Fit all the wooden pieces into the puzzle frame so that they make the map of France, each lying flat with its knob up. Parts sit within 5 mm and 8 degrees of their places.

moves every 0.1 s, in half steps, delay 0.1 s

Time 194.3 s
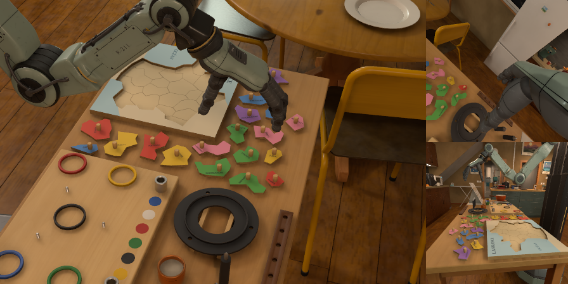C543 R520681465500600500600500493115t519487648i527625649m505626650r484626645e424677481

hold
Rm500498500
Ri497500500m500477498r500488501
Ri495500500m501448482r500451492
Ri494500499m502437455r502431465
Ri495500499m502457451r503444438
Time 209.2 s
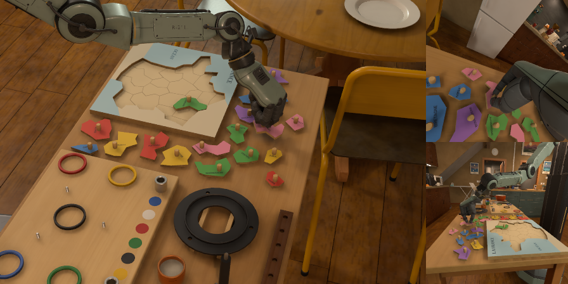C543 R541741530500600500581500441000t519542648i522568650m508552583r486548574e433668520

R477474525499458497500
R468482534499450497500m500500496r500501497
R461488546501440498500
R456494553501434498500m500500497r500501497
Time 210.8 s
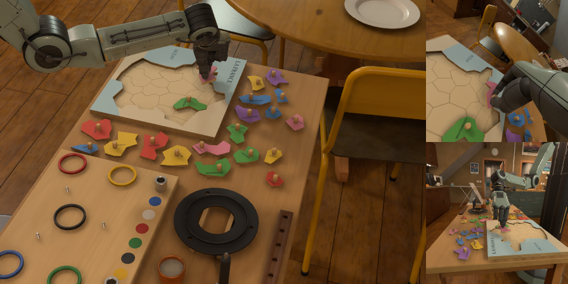C543 R502737576501600502517498599000t519542648i522568650m509554575r486551567e420680517

R458506551501434503500
R465512539501446503500
R479516522501464503500
R491518511501480503500
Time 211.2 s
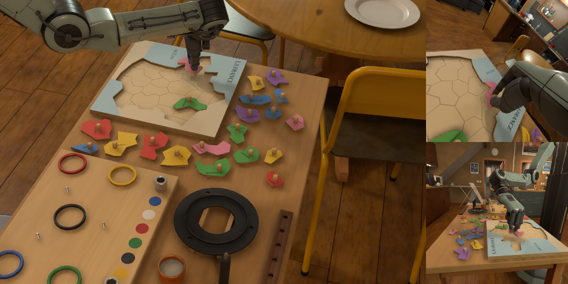C543 R495739584499600502476498597000t519542648i522568650m509554575r486551567e428672523

R498516503501492503500
R500512500
R498508499500500500500
hold
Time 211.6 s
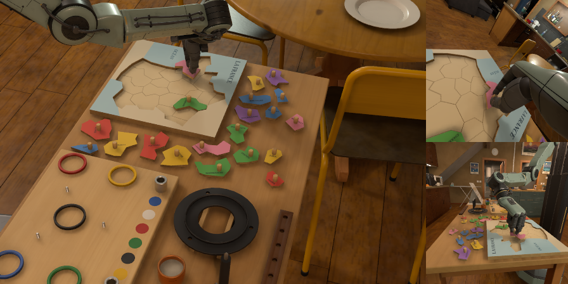C543 R494742585498600502472497596000t519542648i522568650m509554575r486551567e430670524

Rt502509497
hold
hold
R501504503498504499500
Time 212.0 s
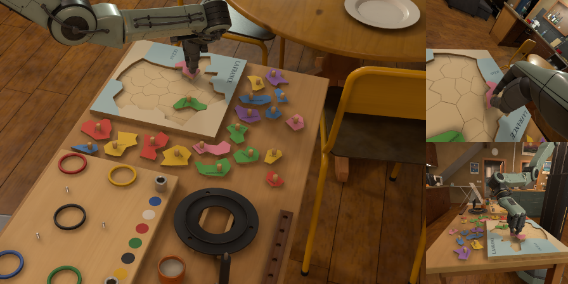C543 R494742585499600502472497596000t519542648i522568650m509554575r486551567e430670524

R501506503495506497500
R499508502
R499510502
R500510500
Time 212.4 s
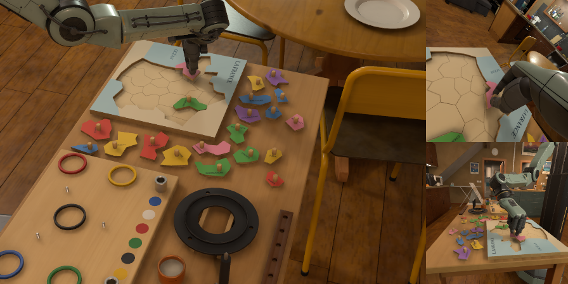C543 R494744585500600500475500597000t520542648i522568650m509554575r486551567e429670525

R500510500
R500508500
R500506500
hold
